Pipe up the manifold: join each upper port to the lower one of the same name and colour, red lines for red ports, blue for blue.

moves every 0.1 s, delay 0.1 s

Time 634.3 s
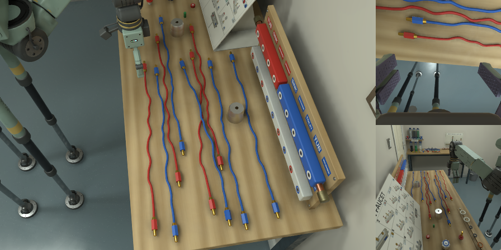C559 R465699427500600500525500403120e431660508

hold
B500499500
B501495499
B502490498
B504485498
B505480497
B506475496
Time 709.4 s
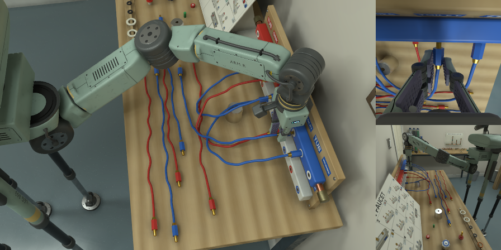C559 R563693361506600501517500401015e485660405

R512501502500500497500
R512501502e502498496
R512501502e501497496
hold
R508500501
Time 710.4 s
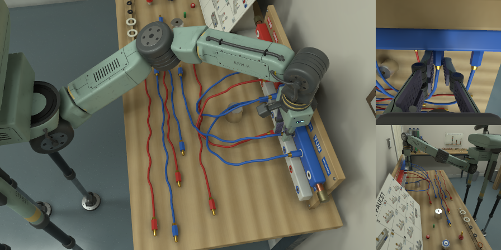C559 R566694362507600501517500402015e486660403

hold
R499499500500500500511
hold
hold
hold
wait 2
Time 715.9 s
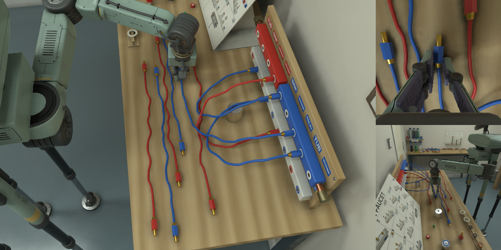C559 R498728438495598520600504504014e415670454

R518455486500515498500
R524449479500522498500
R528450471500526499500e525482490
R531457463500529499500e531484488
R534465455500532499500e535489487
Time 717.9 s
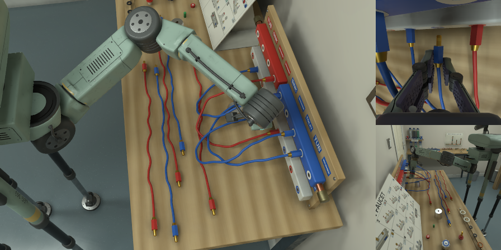C559 R554716387514587547514545412014e477662418

R500503502
hold
hold
hold
R504501501500499500500
R508503502500498499500
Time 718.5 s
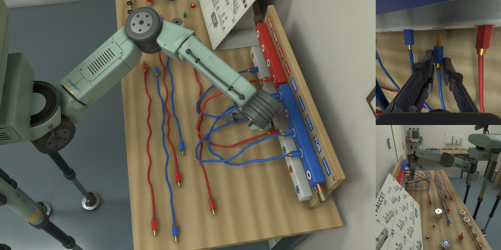C559 R554719389514587547514545412014e477663419

R509502502
R508501501
R507500501
R506501501
hold
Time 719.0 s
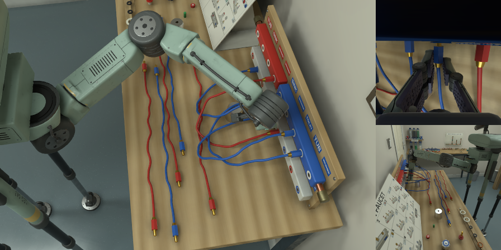C559 R558719390513587547516545412014e479664418

hold
R502500501
hold
R503500501
R508501501
R513501502501500498500
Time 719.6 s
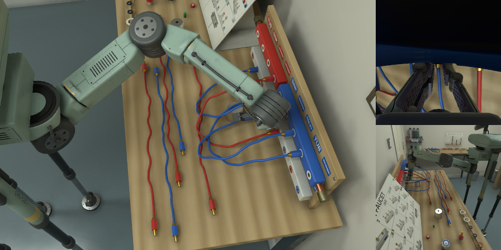C559 R559719390513587547516545412014e480665417

R515501502
R514502503500501496500
hold
hold
R502501501500501499500
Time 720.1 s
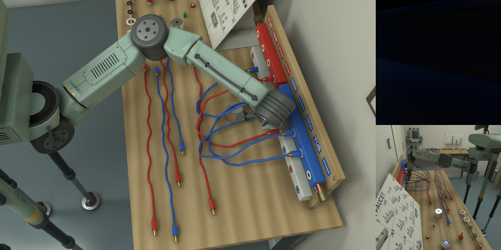C559 R561719390513587548517545412014e481666416

R498501500500501500500e496495502
R497501500
hold
hold
R500500500500500500500
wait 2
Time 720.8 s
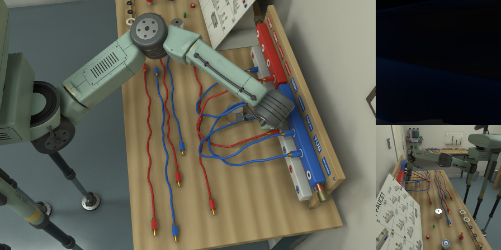C559 R561719390514587548516545412014e481664416

hold
R499500500500500500510
R499500500500500500507
hold
hold
hold
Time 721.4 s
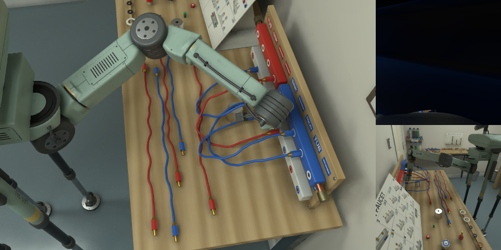C559 R561719390514587548516545412021e481664416

R499500500
R498500500500500501500
R498500500
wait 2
R500500500500500500479
hold
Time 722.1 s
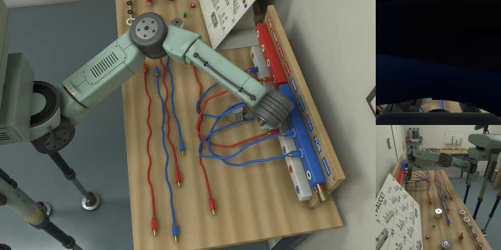C559 R560719390513587548516545412021e480664416

hold
hold
hold
hold
hold
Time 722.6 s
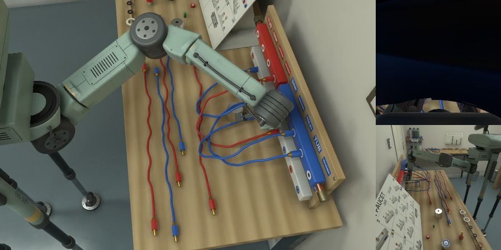C559 R560719390513587548516545412014e480664416

hold
R504500500
R507500501
R509500501
R510500501500501498500
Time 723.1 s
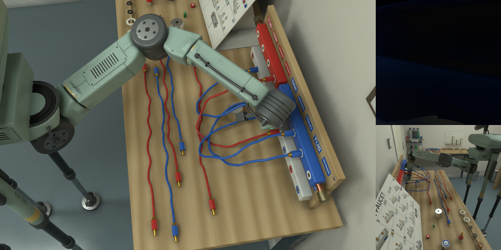C559 R561719390511587547516546412014e481665415

R510501502
R509501502
R505501501
R500501500
R499501500
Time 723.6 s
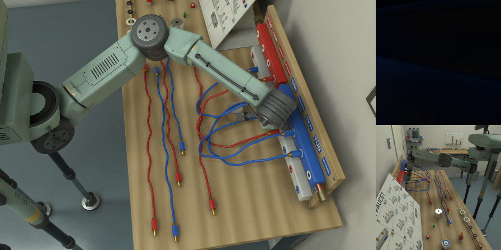C559 R561719390512587547516546412014e481665415

hold
hold
R500500500500500500512
hold
hold
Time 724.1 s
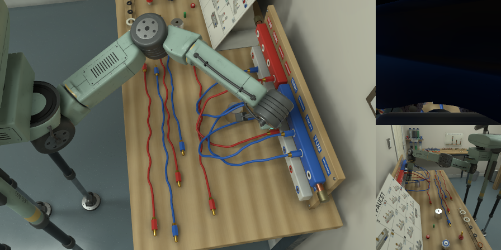C559 R560719390513587547516545412016e481665416

hold
hold
hold
R498495497
R494486492
R488473485498500500500e494484497
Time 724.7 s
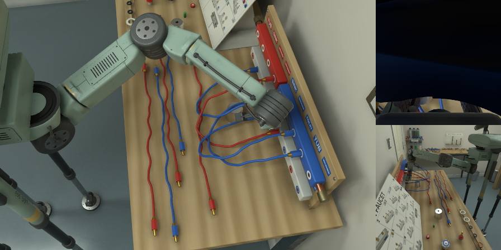C559 R560718390513587547516545412026e481664416

R482461479494500499500e490479499
R479454477487499498500e484481507
R478452479478496497500
R476456491475492496500
R474467510478487496500
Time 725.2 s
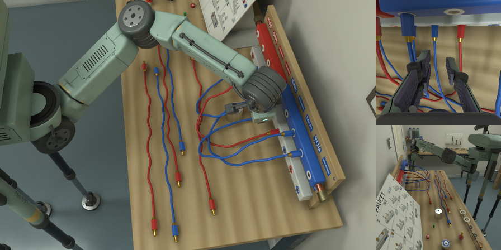C559 R551697379516594530519527406026e474656419

R473480530482481497500e462502537
R472494547489477499500e460503535
R473504557494473501500e461505531
R475508559497472502500e464504525
R476509560498471502500e465502520
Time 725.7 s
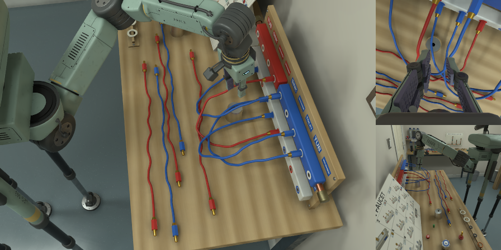C559 R536688397516598510554500416026e454657437

R475510560498469502500e466502517
R475511560498469502500e468504515
R476511559498470502500e470505513
R475515558498470502500e471507512
R475522555498471502500e472510512
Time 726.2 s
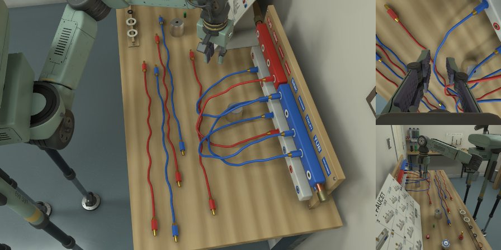C559 R522694429506599511591499458026e435659446

R476532550498472501500e473514512
R477540543498474500500e474518512
R480541533499479500500e478518510
R486535522499485500500
R492526512500491500500
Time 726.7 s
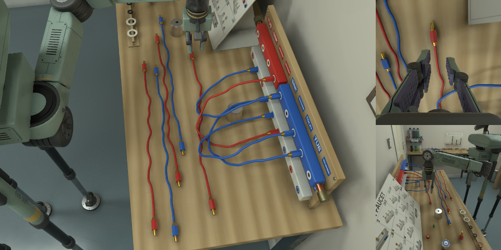C559 R509712454500600508600500506026e421667452

R495516507500495500500
R497508503
hold
hold
hold
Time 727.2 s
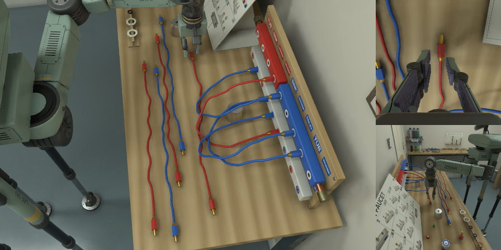C559 R507720458499600508599500516026e418672454

hold
R501507500
R501515500
R501519500
R501517500e500504501
R500513500e500503501
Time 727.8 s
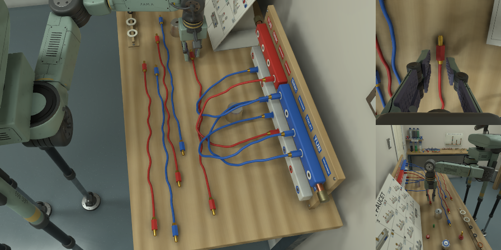C559 R507725458499600508599500515026e418674455

R500509500
R500505500
hold
hold
R500501500500500501474
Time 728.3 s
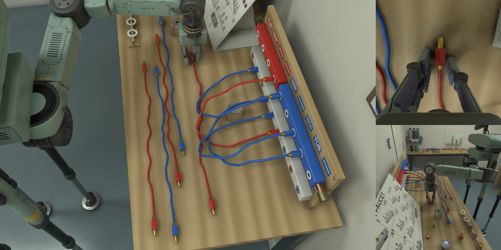C559 R507729457499600508599500515026e418676455

hold
hold
hold
hold
R500500500
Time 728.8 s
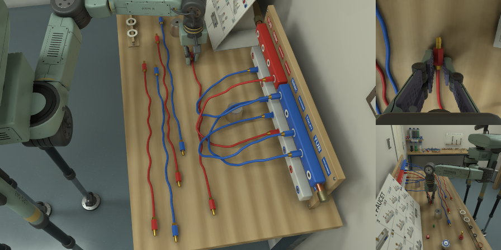C559 R507729457498600508599501515014e418676455

hold
hold
R501494499
R504484497
R509474492500506500500
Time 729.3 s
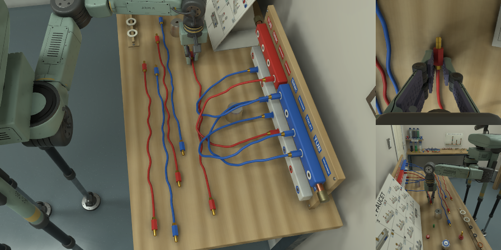C559 R507727457498600508599501515014e418675455

R514468488500516500500e513485494
R517467484500524500500e516484493
R520469481500529500500
R521475480500530500500
R521478480500529500500
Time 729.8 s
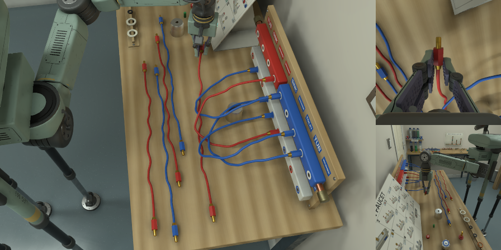C559 R516711449501600508597501477014e426669452

R521479479500530500500e520494493
R521481479500530500500e520494492
R521482479500530500500e521496492
R522482478499530500500e523497491
R522482478499529500500e524496489
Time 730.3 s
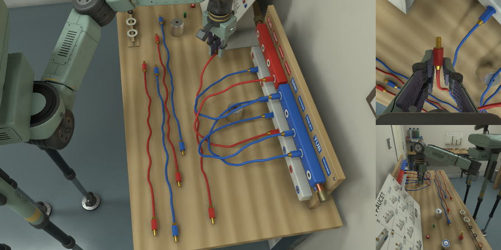C559 R528700438505600506569501428014e438666448

R523482476500530499500e526495487
R527483474500531499500e528497485
R530484474500529500500e532496481
R530490476500522500500e531497480
R527500481501511499500e526499483
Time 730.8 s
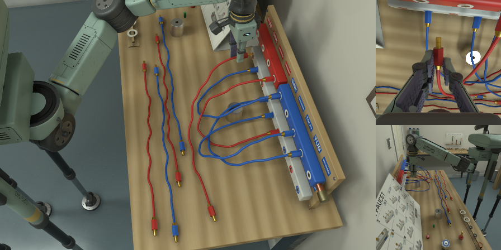C559 R543691424507600501521500402014e454664440

R519508488
R511509495
R505507499
hold
hold
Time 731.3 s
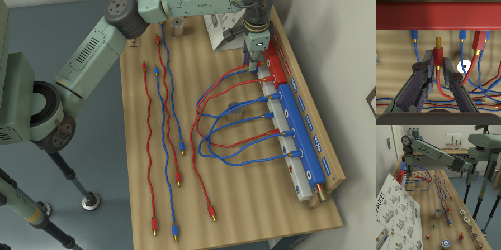C559 R550694420508600502516501401014e462665435

hold
R503500501499500501500
R506501501499499501500
R507501501
R507500501
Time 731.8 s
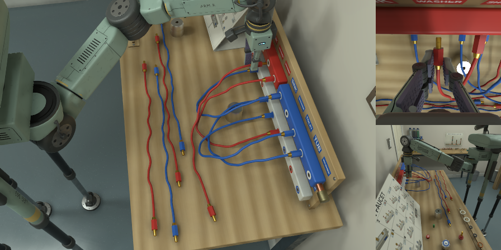C559 R552694420507600501516500401014e464665434

R508500501
R509500501501500499500
R511501502501500498500
R512501502
R511501502500500498500
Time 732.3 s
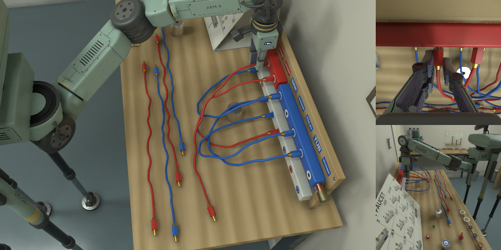C559 R555694421508600501516500401014e467665431

R510501501
R509501501
R508501501
R504501501500500498500
R499500500500500499500
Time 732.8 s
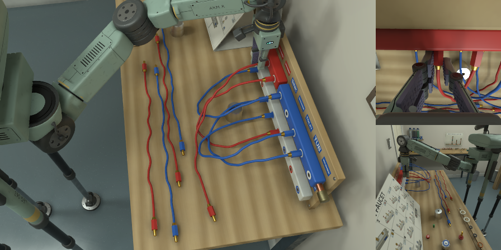C559 R556694421507600501517500401014e469666430

hold
R499500500
hold
hold
R499500500500501500512
hold
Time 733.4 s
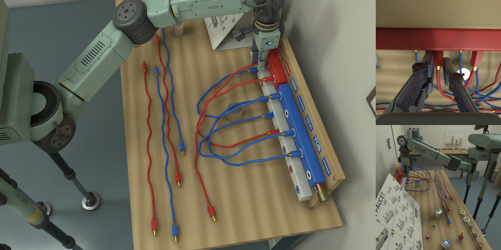C559 R556694421508600501517500401014e468666431

hold
hold
hold
hold
R497495499e497494500
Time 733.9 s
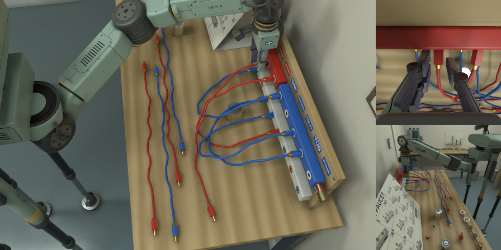C559 R556694421508600501516500401026e468666431

R491486498
R483480491500502500500
R476482481500506500500
R473488466500511499500e483494510
R475495451500516499500e488497507
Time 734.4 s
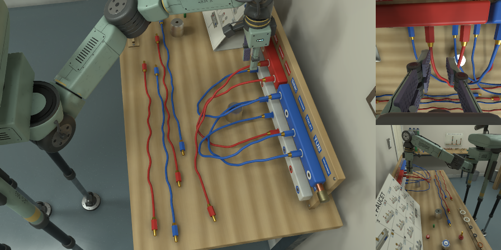C559 R548687415508600501510500400026e463662433

R477500441500521499500e496501503
R480503438499523499500e503503499
R481503439498524498500e507504497
R480503437498525498500e511505494
R480503438499526498500e516505490
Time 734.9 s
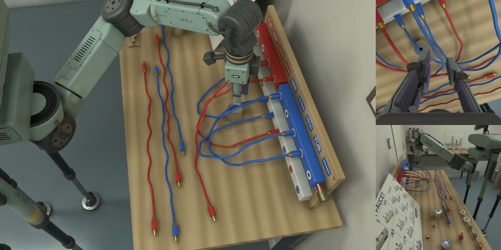C559 R536687383512599497470501405026e461662434

R481504436498527499500e519505487
R481506439498526499500e520506485
R481510441498525498500e521508484
R482519441498526498500e523513483
R484530447498524498500e522518485
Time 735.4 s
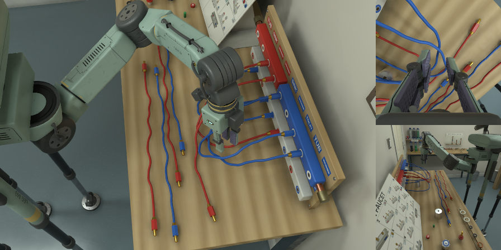C559 R526691350513599489428501430026e471664427

R486540455498522498500e520523488
R487547462498522498500e518528491
R490545472499518498500e513527495
R493538480499513499500e509523497
R496527488499508499500e505515498
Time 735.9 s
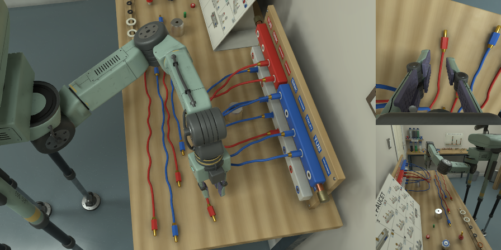C559 R519713329511598483407503462026e481676421

R498516493499504499500
R499508496
hold
hold
hold
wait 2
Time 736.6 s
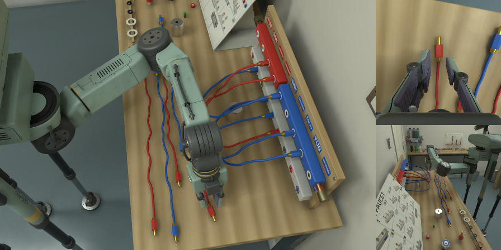C559 R518719326510598481406504467026e483681420

R501500501
hold
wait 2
R500508499
R499515499
R499519499
